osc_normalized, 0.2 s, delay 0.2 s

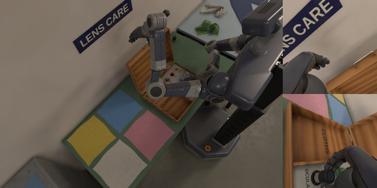R 262 119 83, 12 -13 -98, 64 77 -2, 24, tips 15 26 124, 24 65 125, 6 64 125, -10 42 56, -22 41 51. L 519 245 486, 0 0 -100, -100 0 0, 96, tips 15 12 123, 21 -106 124, 4 -106 125, -13 -107 122, -28 -104 102. Base. Camera -4 732 1224, 39 -29 -87, -74 -66 -11

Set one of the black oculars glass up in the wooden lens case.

[-0.001, -0.001, -0.006, 0.000, 0.000, 0.000, 0.82, 0.000, 0.000, 0.000, 0.000, 0.000, 0.000, 0.000, 0.000, 0.000, 0.000, 0.000, 0.000, 0.000, 0.000, 0.000, 0.000, 0.000, 0.000, 0.000, 0.000, 0.000, -1.00, 0.000, 0.000, 0.000, 0.000, 0.000, 0.000, 0.000, 0.000, 0.000, 0.000, 0.000, 0.000, 0.000, 0.000, 0.000, 0.000, 0.000, 0.000]
